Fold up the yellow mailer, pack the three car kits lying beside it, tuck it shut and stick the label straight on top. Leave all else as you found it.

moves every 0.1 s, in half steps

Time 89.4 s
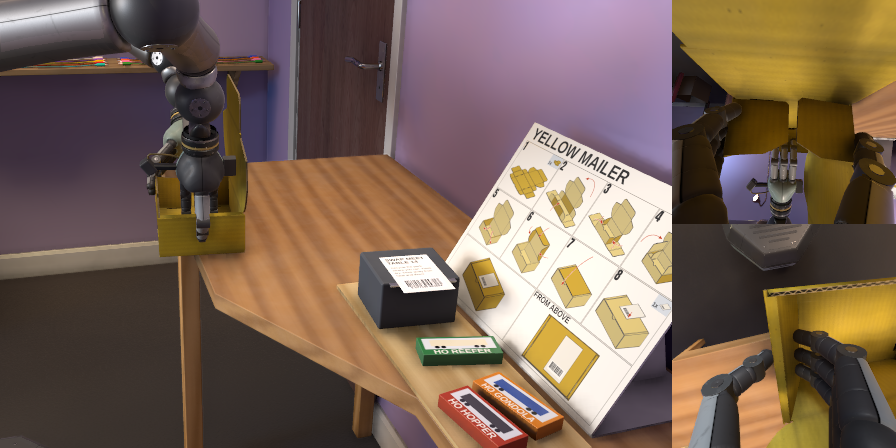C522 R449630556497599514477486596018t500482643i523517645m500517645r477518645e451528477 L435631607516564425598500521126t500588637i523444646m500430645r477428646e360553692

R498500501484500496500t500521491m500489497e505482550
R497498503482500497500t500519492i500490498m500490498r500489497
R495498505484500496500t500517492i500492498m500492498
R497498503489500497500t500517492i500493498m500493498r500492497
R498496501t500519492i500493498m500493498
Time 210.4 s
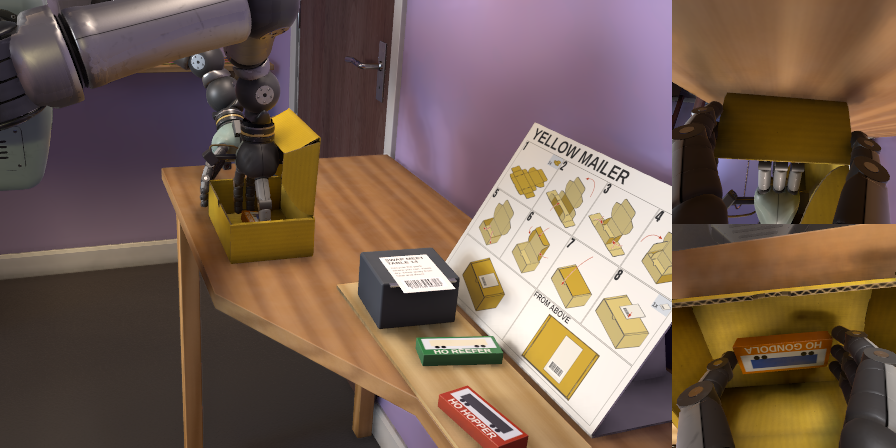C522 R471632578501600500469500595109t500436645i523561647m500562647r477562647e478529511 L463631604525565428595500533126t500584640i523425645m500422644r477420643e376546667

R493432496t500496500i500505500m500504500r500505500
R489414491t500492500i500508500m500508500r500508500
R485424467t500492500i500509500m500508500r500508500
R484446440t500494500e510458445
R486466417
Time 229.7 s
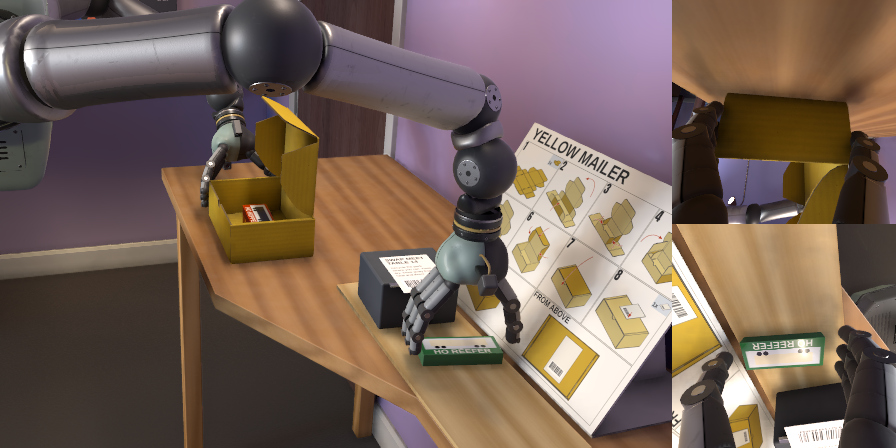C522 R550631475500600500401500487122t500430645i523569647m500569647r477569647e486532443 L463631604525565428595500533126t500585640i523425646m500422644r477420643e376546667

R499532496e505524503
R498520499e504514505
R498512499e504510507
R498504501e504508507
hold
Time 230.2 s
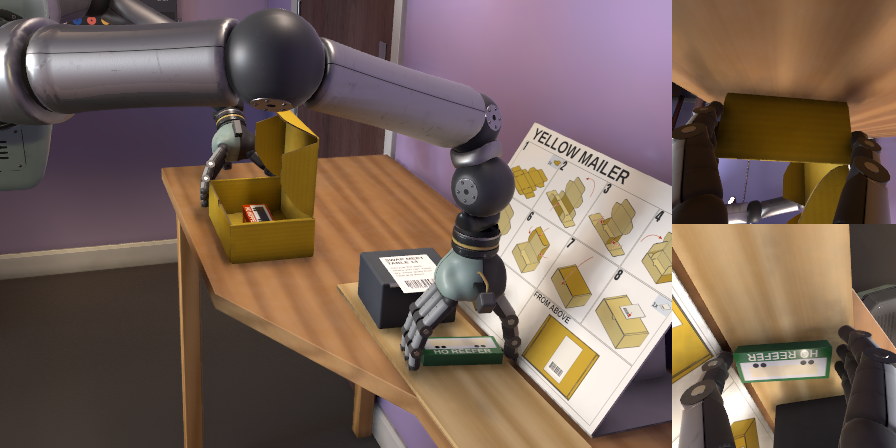C522 R550635475500600500401500487122t500430645i523569647m500569647r477569647e487535443 L463631604524565428595500532126t500584639i523425646m500422644r477420643e376546667

R498500499
hold
Rt500502500i500499500m500499500r500499500
Rt500505500i500495500m500495500r500495500
Rt500508500i500492500m500492500r500492500
Rt500510500i500490500m500490500r500490500
Rt500501500i500501500m500501500r500501500
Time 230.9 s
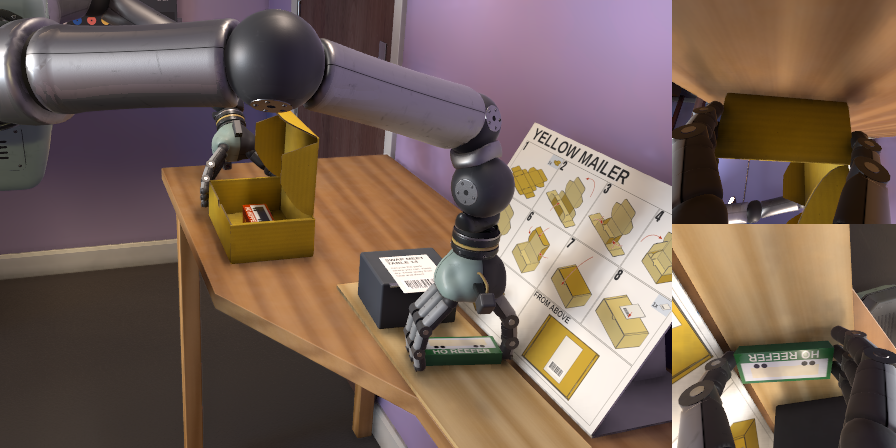C522 R550635475500600500401500487107t500437645i523560647m500561647r477561647e487535443 L463631604524565428595500532126t500585639i523425646m500422644r477420643e376546667

Rt500502501i500501500m500500501r500501500
Rt500506502i500499501m500498501r500498501
Rt500510502i500495501m500494501r500494501
Ri500495501
Ri500496500m500494500
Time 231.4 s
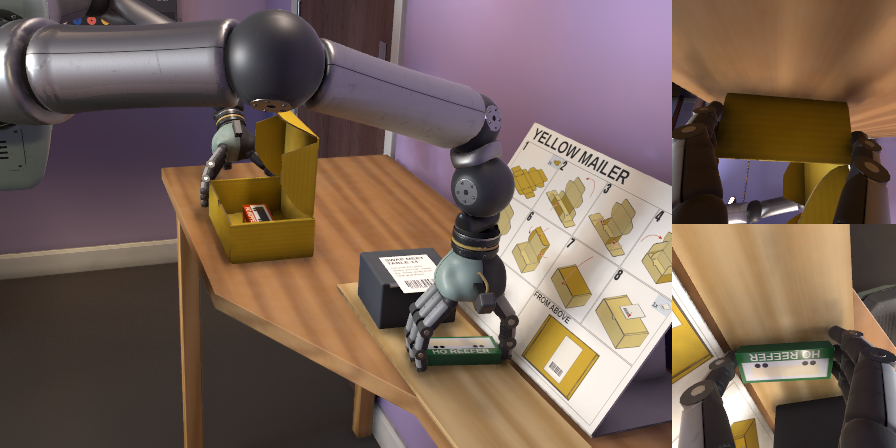C522 R550635475500600500401500487106t500439646i523557648m500562647r477562647e487535443 L463631604524565428595500532126t500585639i523425646m500422644r477420643e376546667

Rt500508501r500495501
hold
Rt500509501i500499500m500493501r500494501
Rt500509500i500499500r500493500
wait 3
R498482501
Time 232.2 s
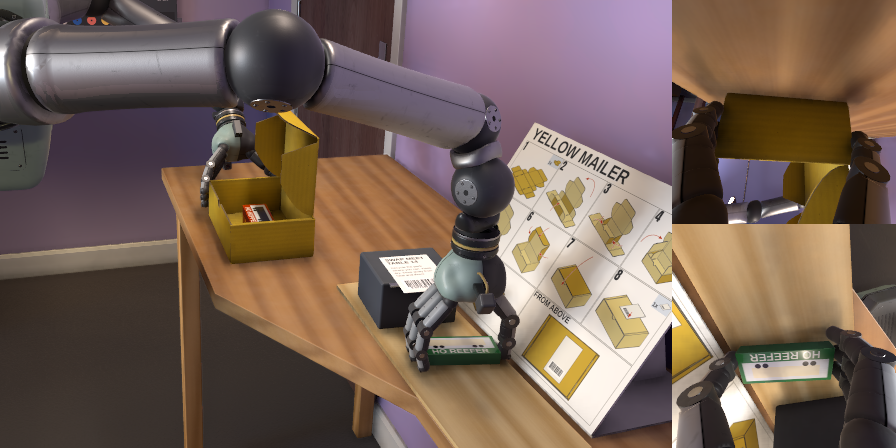C522 R550635475500600500401500487105t500439645i523555648m500562647r477561646e487535443 L463631604524565428595500532126t500585639i523425646m500422644r477420643e376546667

R498464499
R496440499
R493422498
R491410498
R485412500500502500500
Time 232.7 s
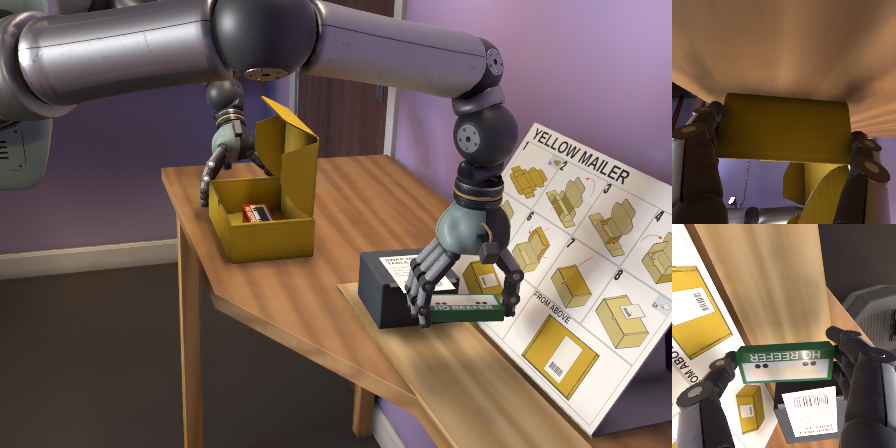C522 R549619475500600500401500487105t500439645i523555648m500562647r477561646e485527441 L463631604524565428595500532126t500585639i523425646m500422644r477420643e376546667

R470432512500510500500
R451458526500520500500e486472485
R434482539501530502500e486474485
R424494548501536502500e489488484
R419502551498538501500e492494488
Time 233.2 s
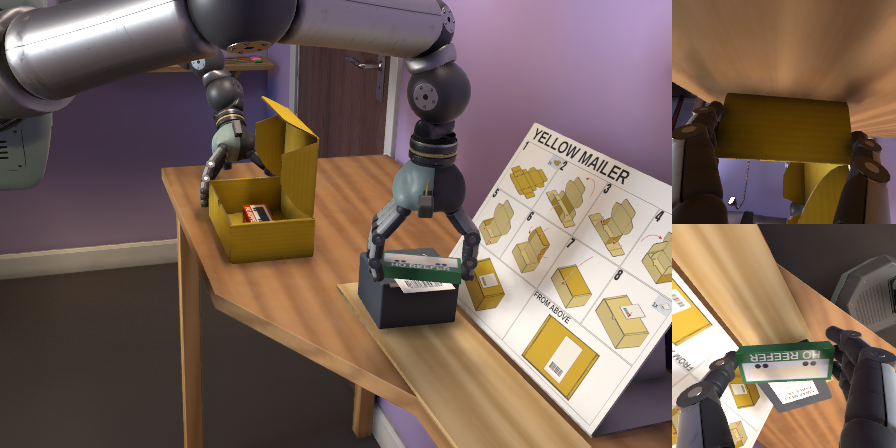C522 R533609484501600500401501511105t500439645i523555648m500562647r477561646e480520435 L463631604525565428595500532126t500585639i523425646m500422644r477420643e376546667

R419502551500538500500e493486498
R417502554501538502500e494486502
R417502554501538502500e502496506
R419502553501538502500e505498509
R419502553500538500500e501482520
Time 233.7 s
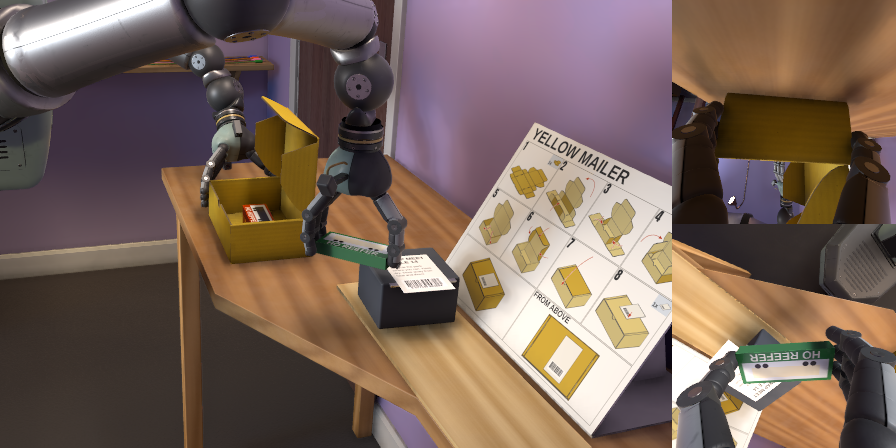C522 R511610499501600500411501546105t500439645i523555648m500562647r477561646e479517435 L463631604524565428595500532126t500585639i523425646m500422644r477420643e376546667

R419502553500540500500e503482526
R417500554501540502500e508492529
R419502551501538502500e511496534
R419504551501538502500
R419502553502540499500
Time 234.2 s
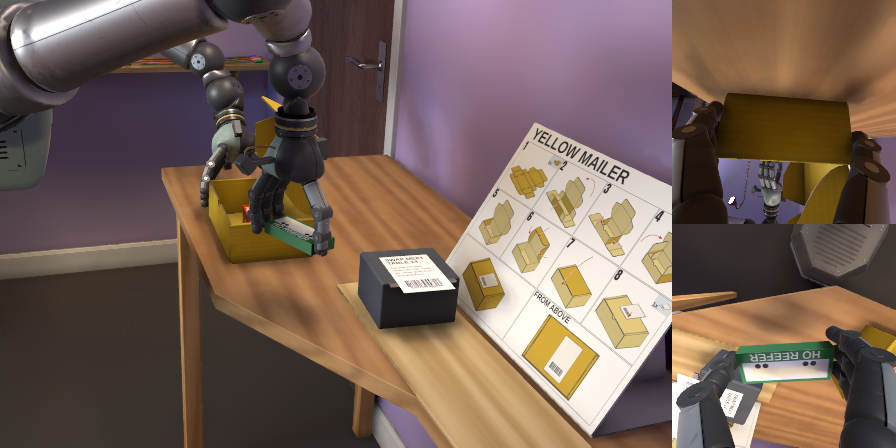C522 R488611514500600499433501575105t500439645i523555648m500562647r477561646e481514443 L463631604524565428595500532126t500585639i523425646m500422644r477420643e376546667

R420502555502538499500
R428502563501534502500
R440502575501530502500e513496586
R452504588500522500500e510496599
R462504595500518500500e506502606
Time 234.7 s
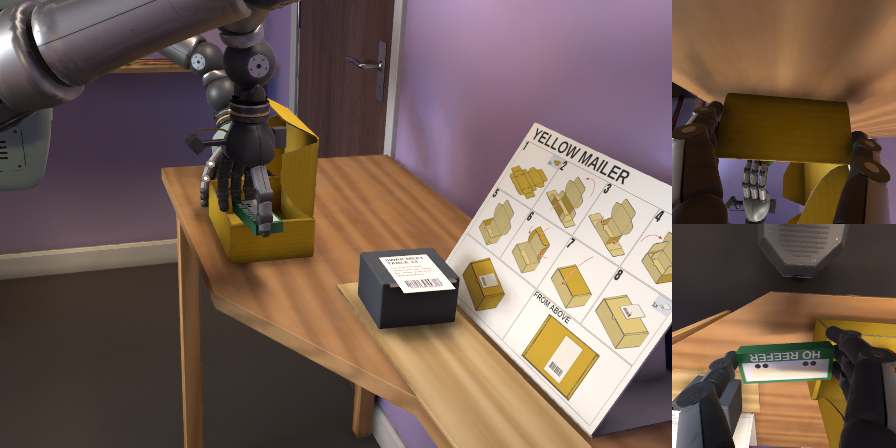C522 R472612534501600499456501590105t500439645i523555648m500562647r477561646e484513464 L463631604525565428595500532126t500585639i523425646m500422644r477420643e376546667

R465504601501516502500e500506606
R467504600502516501500e493508604
R468504602502514499500
R474506601502512499500
R496506601502510499500
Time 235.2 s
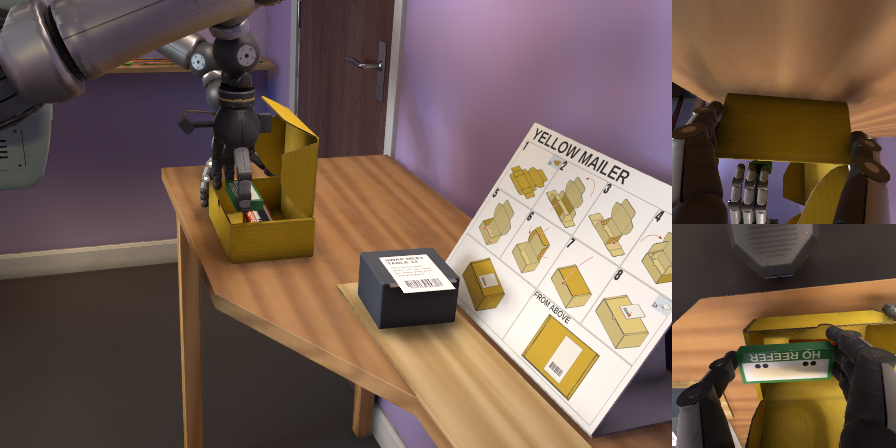C522 R464614563500600499468501595105t500439645i523555648m500562647r477561646e482516493 L463631604525565428595500532126t500584639i523425646m500422644r477420643e376546667

R521506592
R530506571 Li500502500m500505502
R524504551
R513500525502500499500
hold
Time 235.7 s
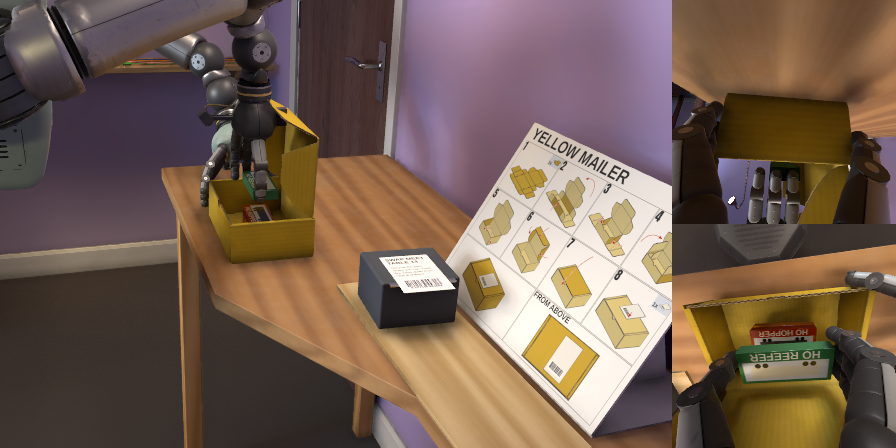C522 R470615578500600499470501595105t500439645i523555648m500562647r477561646e477519508 L463631604525565428595500532126t500584639i523426645m500422644r477420643e376546667

hold
hold
hold
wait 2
R501498496
hold
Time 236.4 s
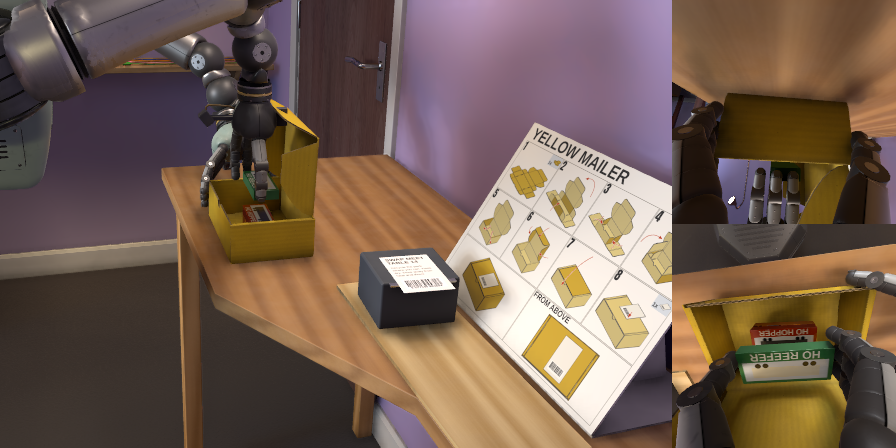C522 R470615578500600500470500595105t500439645i523555648m500562647r477561646e477519507 L463631604525565428595500532126t500584639i523426645m500422644r477420643e376546667

hold
hold
R498508499e497500505
R498518499
R499532498
R499544496
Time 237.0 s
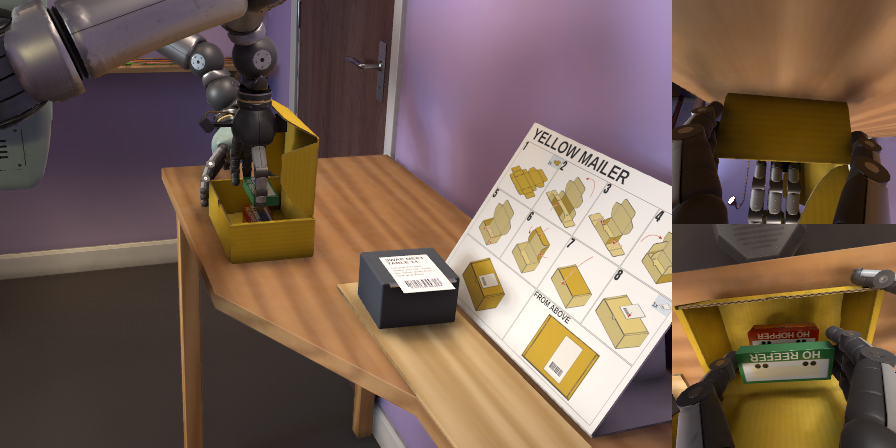C522 R470620578500600500470500595105t500439645i523555648m500562647r477561646e477521508 L463631604525565428595500532126t500584639i523426645m500422644r477420643e376546667

R499538496
R499526498
R499516498
R498508499
R499502498
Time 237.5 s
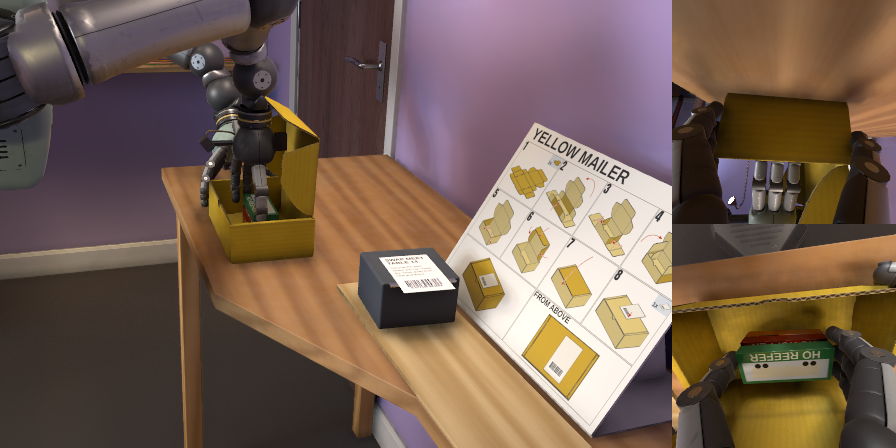C522 R470627578500600500470500595105t500439645i523555648m500562647r477561646e478525509 L463631604525565428595500532126t500584639i523426645m500422644r477420643e376546667

hold
hold
hold
R497498497t500504501m500496501r500496501 Li500502501r500503501
R497500497t500501500m500500501r500500501
Rt500499500i500501500m500501500r500501500
